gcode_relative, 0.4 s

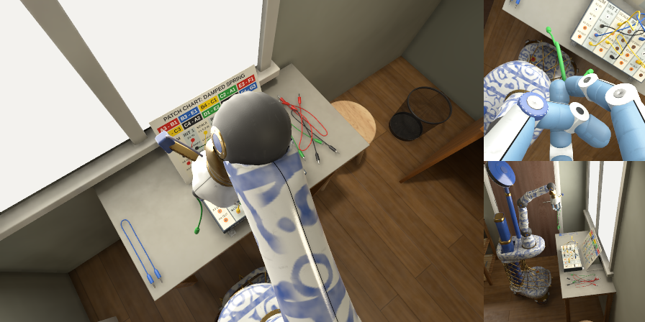R 403 -36 509, 17 16 -97, 1 -99 -16, 11, tips 0 28 102, 2 7 144, -4 -3 144. Base. Camera 264 5 995, 30 -22 -93, -58 -81 1

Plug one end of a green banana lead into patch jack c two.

G91 G1 X0.0 Y0.0 Z0.0 A0.0 B0.0 C0.0 S8.7
M100 (base) 0.0 26.5 0.0
